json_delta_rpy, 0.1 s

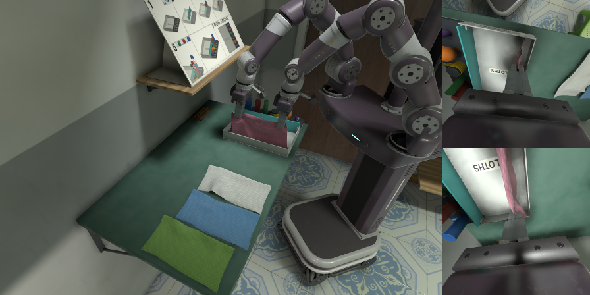R 486 -228 122, 10 -10 -99, 70 72 0, 2. L 355 -101 125, 6 -6 -100, 71 71 0, 3. Base. Camera 815 638 704, -21 -74 -64, -96 29 -1

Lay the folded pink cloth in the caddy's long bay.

{"right": {"position": {"x": -2.5, "y": -2.9, "z": -6.8}, "grip": 0.00}, "left": {"position": {"x": -2.2, "y": -1.8, "z": -6.7}, "grip": 0.00}}
